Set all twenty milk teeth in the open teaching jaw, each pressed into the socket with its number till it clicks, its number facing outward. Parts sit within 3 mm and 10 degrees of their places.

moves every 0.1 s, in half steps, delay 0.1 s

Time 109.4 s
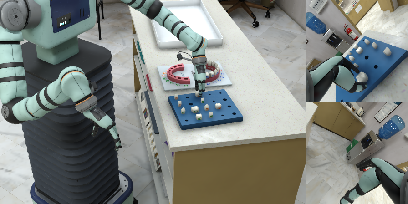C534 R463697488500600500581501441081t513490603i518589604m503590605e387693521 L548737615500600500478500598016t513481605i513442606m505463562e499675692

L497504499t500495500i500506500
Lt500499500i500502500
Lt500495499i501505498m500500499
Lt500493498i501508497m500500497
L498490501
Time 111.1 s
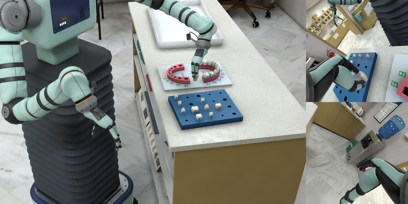C534 R464696488500600500581500441081t513490603i518589604m503590605e387693521 L544722631501600500548500588012t513478604i513445605m506463555e504664697

L481498558501582502500
L484498559501582502500
L484496559501584502500
L481496558503584501500
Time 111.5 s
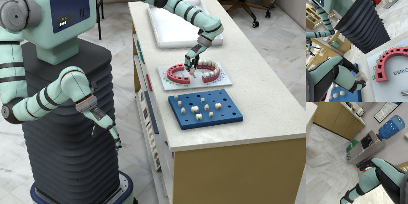C534 R463697488499600500581501441081t513490603i518589604m503590605e387693521 L541722644500600499590500543012t513478604i513445605m506463555e508661694

L481498558503582501500
L481498558502582499500
L481498558500582500500
L481498558501582502500
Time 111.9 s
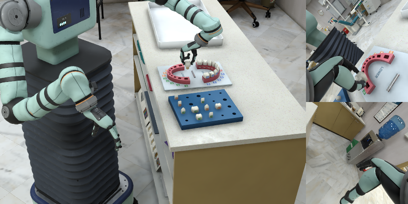C534 R463697488499600500581501441081t513490603i518589604m503590605e387693521 L537722656501600499598499482012t513478604i513445605m506463555e508658696

L483498560503582501500
L483498560502582499500e486486529
L483496557502582499500
L484496554503576501500
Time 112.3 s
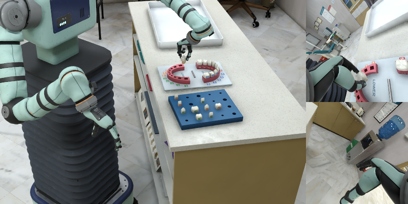C534 R463697488499600500581501441081t513490603i518589604m503590605e387693521 L534722669501600499569499427012t513478604i513445605m506463555e504655703

L484498547501564502500e473490535
L487502535500548500500e477492527
L491506523500534500500
L496508512
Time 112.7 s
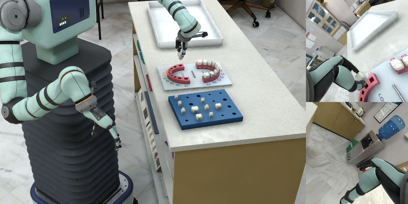C534 R463697488500600500581501441081t513490603i518589604m503590605e387693521 L531723678500600500535500406012t513478604i513445605m506463555e499654710

L498508504502504499500
L497504499
hold
hold
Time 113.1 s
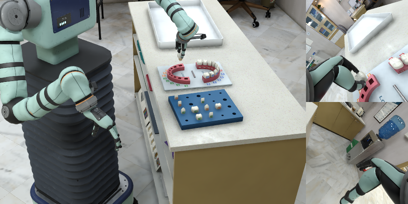C534 R463697488499600500581501441081t513490603i518589604m503590605e387693521 L531725678500600500534500406012t513478604i513445605m506463555e498655710

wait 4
L496496501
hold
hold
hold
L500512500
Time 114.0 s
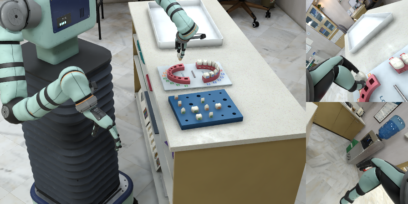C534 R463697488499600500581501441081t513490603i518589604m503590605e387693521 L531725678500600500534500406012t513478604i513445605m506463555e498655710

L501528502500498500500
L499528503
L497522499
L497520499
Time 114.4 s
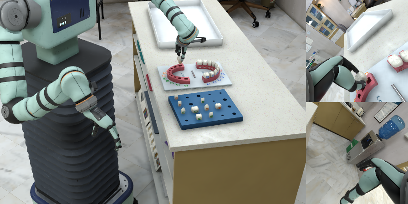C534 R463697488499600500581501441081t513490603i518589604m503590605e387693521 L531730678500600500535500406012t513478604i513445605m506463555e497660708

L498518501t500494499i501506499
L497516499t500498500i500502500
L497514499t500501500i500499500
Lt500501500i500499500
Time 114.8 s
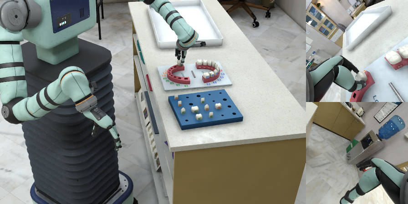C534 R463697488500600500581501441081t513490603i518589604m503590605e387693521 L531735678500600500535500406013t513479605i513444606m506463555e495664707

Lt500502500i500498500
L498480497t500503500i500498500
L500464490t500502500i500498500
L507470478i500498500m500500503
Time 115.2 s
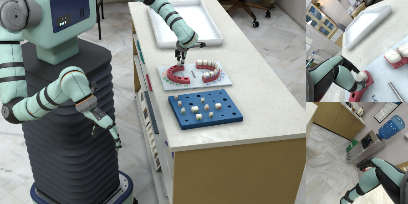C534 R463697488499600500581501441081t513490603i518589604m503590605e387693521 L531733678500600500535500406016t513481605i513442605m506463555e497661707

L509486470i500498500m500500505
L507500478m500500505
L500512493m500500504e496522491
L497516499m500500503
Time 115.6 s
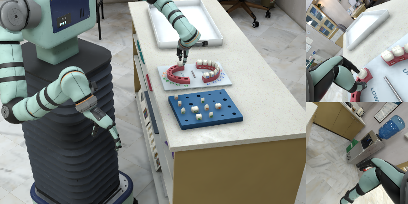C534 R464697488499600500581501441081t513490603i518589604m503590605e387693521 L533732673500600501534501406018t513482604i513440605m506463560e499662704

L496522501
L496522501
hold
Li499498501
